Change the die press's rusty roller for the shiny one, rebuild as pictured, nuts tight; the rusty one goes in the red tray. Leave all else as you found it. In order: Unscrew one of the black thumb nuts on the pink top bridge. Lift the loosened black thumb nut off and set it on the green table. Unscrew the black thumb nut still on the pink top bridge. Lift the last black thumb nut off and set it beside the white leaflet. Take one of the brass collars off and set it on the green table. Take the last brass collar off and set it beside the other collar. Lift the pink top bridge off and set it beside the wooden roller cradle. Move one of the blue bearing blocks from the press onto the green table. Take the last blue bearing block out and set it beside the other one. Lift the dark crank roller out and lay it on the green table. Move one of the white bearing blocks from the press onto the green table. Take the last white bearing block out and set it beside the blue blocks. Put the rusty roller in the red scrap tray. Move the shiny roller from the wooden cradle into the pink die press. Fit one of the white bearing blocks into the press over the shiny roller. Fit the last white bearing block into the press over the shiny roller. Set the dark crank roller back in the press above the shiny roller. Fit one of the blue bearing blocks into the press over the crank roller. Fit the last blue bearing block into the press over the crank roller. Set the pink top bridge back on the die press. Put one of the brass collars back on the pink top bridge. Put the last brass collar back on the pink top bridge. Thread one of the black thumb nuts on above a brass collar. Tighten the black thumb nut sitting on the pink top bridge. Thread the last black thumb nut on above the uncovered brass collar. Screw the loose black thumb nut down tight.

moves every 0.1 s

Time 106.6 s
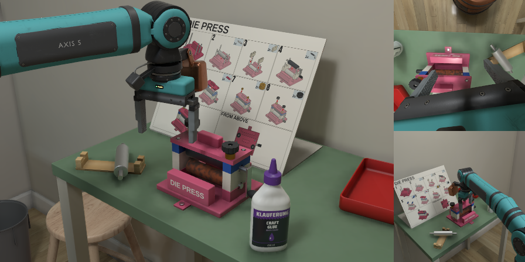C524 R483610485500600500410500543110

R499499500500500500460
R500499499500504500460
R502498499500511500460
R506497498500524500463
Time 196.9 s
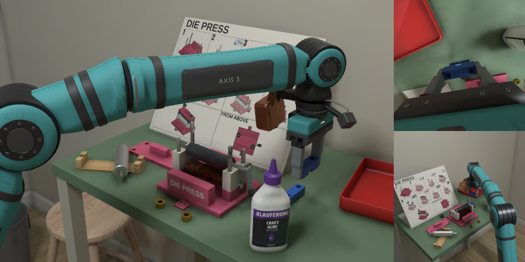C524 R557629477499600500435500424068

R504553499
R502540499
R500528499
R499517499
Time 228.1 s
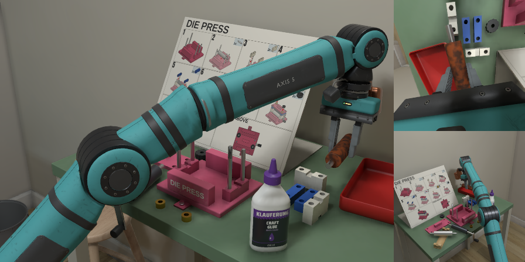C524 R578623488491599490421499562033

R505510499501564501500
R507508499501564501500
R509508499501564500500
R511507499501564500500
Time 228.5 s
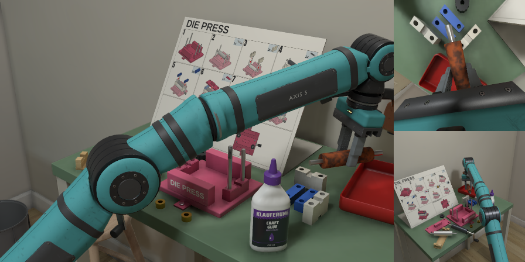C524 R581627488486599500481498598033

R511505499501564500500
R513504499501564500500
R514503499501565500500
R515502498501565499500
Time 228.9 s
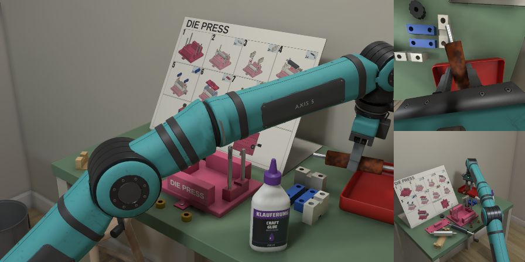C524 R586630488490599510550497587033

R516501499501565499500
R516501498501564499500
R517501497501564499500
R517502497500564499500
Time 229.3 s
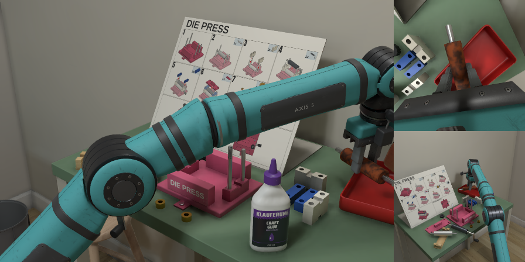C524 R591632488500599515594495533033

R516501496500564498500
R515501496500561498500
R513500496500556498500
R510499497500545499500
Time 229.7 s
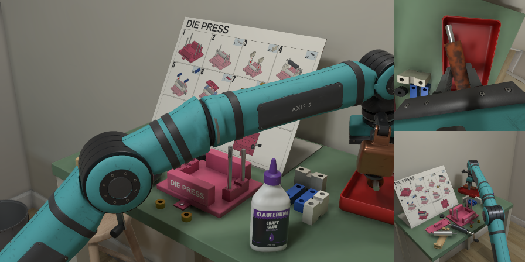C524 R597633487510599511595493468033

R507499498500532500500
R503498499500519500500
hold
hold
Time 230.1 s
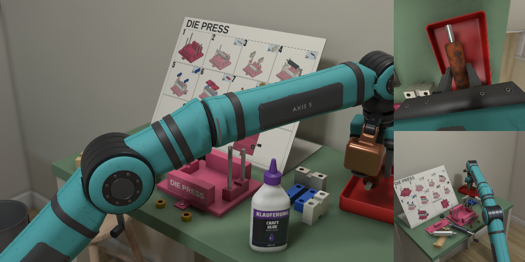C524 R598634487512599508585494448033

hold
hold
R499502499
R498508499
R498518499
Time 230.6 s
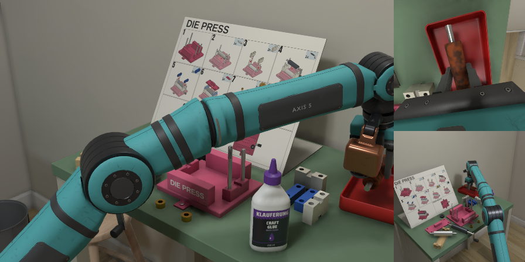C524 R598635487513599508585493448033

R498523499
R498521500
R498516500
R498508500
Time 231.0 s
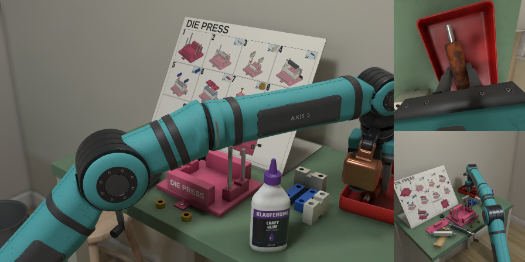C524 R598643487513599508585494448033

hold
R499498499
hold
hold
R499499499500500500510
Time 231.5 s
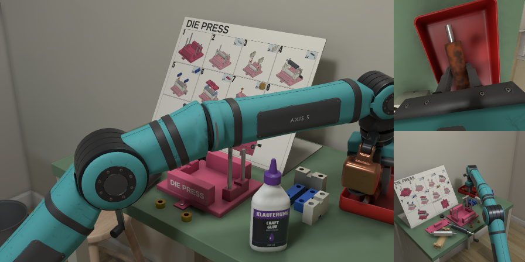C524 R598644487513599508585494448033

hold
hold
hold
R499495500
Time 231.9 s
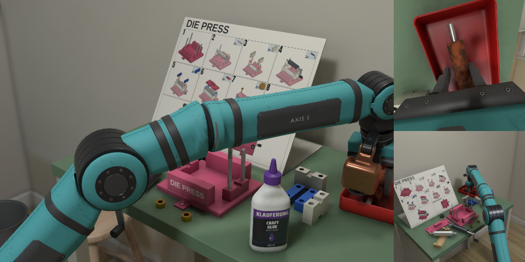C524 R598644486513599508585494448043

R498488500
R497474500500499500500
R495458501500498500500
R488444503500492500500
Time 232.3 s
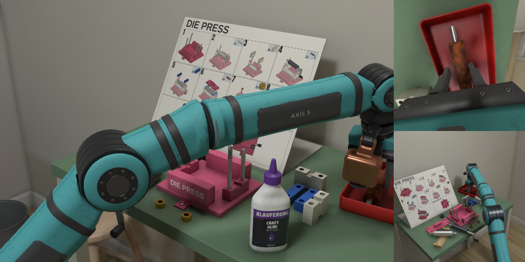C524 R598638487512599508585494448043

R476437506500484500500
R463438509500473500500
R451442511499462501500
R443450513499455501500
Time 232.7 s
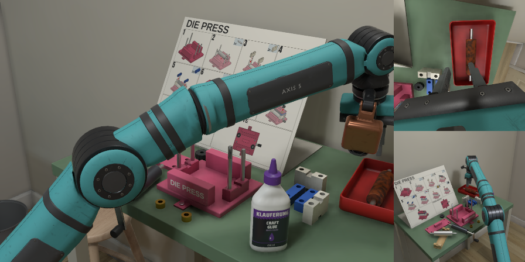C524 R589619489510599511595494470043

R438457515498451501500
R434463515498450501503
R430467517498449501500
R429471517498449501500
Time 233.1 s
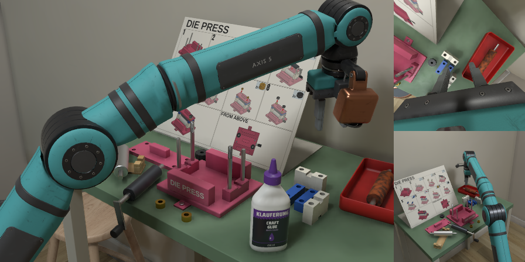C524 R569607494503599512597495524046

R428475516498449500500
R427478516498449500500
R426482516498449499500
R425484517499449499500
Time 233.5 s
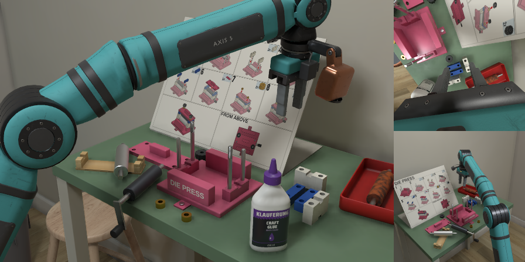C524 R547600499497600509569496572046

R425487516499449499500
R425490516499449499500
R426493516499450499500
R426496517499450499500
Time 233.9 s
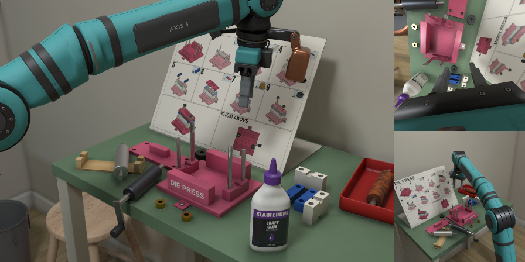C524 R523597504494600505519496598046

R426499517499450498500
R426501517499449498500
R426504517500449498500
R427508516500450498500
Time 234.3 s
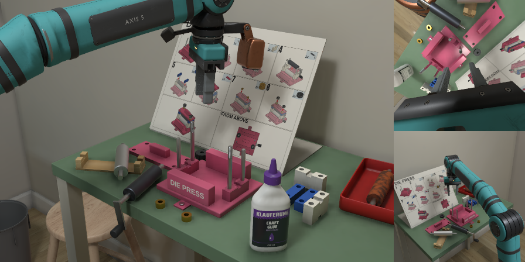C524 R500598510495600500464498593046

R428513517501450498500
R429517516501450498500
R431522516501450499500
R433528516501450499500
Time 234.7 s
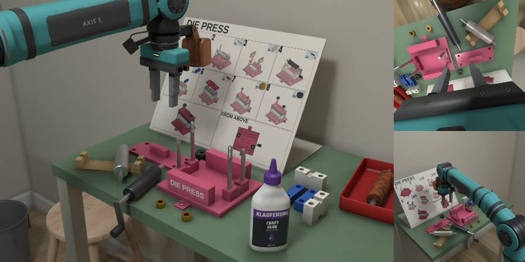C524 R478603515498600498420499560046

R437536516502450499500
R443543514502452499500
R450551512502457499500
R461555509501466500500
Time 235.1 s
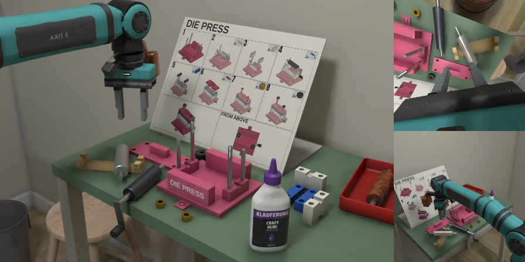C524 R459616520500600499401500511046

R473555506501476500500
R484545504501486500500
R492532501
R496518500
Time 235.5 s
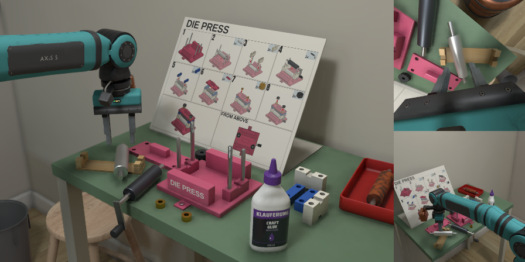C524 R452632521500600499401500490046

hold
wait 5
R500499499
hold
hold
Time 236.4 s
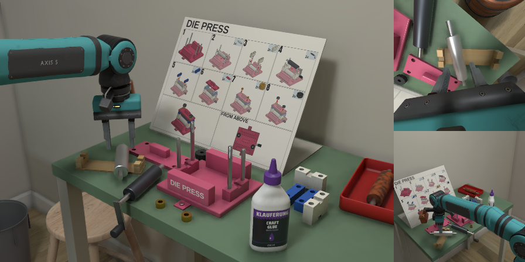C524 R452634521500600500401500489046

R501502499
R501505499
R501509499
R500511499
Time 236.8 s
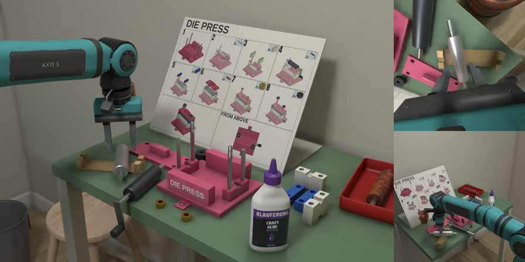C524 R452636521500600500401500489046

R499516499
R499520499
R499520499
R499515499
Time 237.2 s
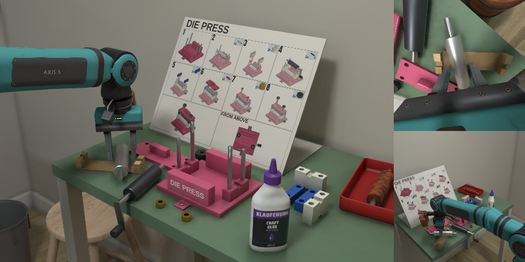C524 R452642521500600500401500489046

R499509499
hold
hold
hold
hold
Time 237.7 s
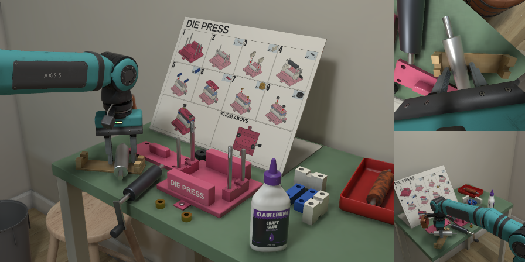C524 R452644521500600500401500489046

R499498500500500500479
hold
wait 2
R500495499
R500489499
